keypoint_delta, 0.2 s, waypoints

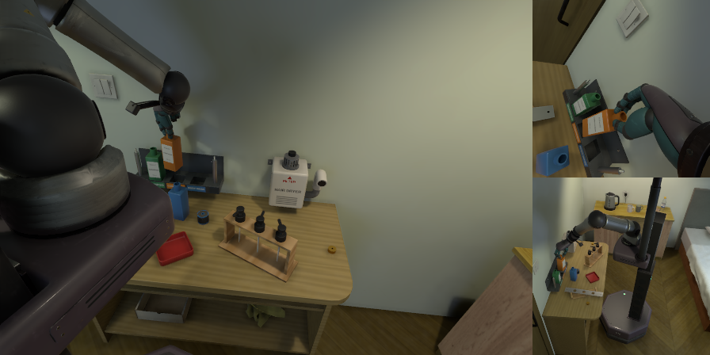R -280 391 805, 3 97 24, -59 -17 79, 12, tips 16 34 124, 24 58 125, 6 64 125, -10 43 56, -22 42 51. Base. Camera 676, 4 55 83, 100 -8 0

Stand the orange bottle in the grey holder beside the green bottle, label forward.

R505549534482498512490502489t502523491i498490496m499488495r500500500l500500500 B500501500
